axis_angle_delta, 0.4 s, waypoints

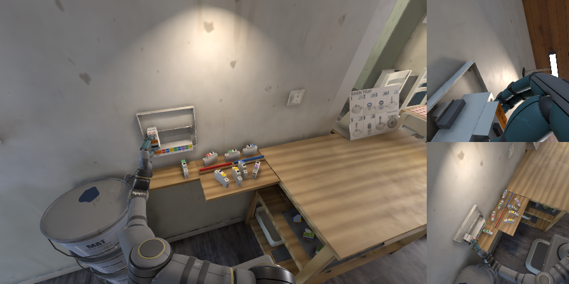R 632 213 1073, 88 -46 5, -8 -5 100, 40, tips 7 10 104, 17 63 105, 3 64 105. Base. Head -17 38. Camera 16 136 1525, 75 -23 -62, -29 -96 0

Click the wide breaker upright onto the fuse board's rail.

position: -0.6 -0.3 0.0; rotation: -0.93 0.36 0.01 3.2; gripper: 2.5; thumb: 0.7 1.6 -0.1; index: 0.1 -0.7 0.0; middle: 0.0 -0.4 -0.1
base: 0.1 0.0 -0.1
head: 0.2 0.0
